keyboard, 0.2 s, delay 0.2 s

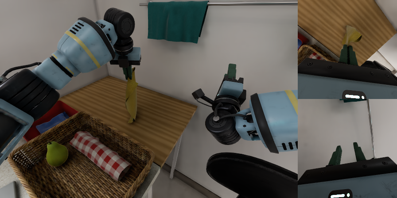R 274 183 418, 38 -37 85, -16 -93 -34, 36. L -85 241 513, 2 96 26, 100 0 -7, 3. Base. Head 10 35. Camera 1391, 0 57 82, 100 0 0

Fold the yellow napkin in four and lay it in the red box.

L> a23 r7 w10 i1 q5 l3 x3
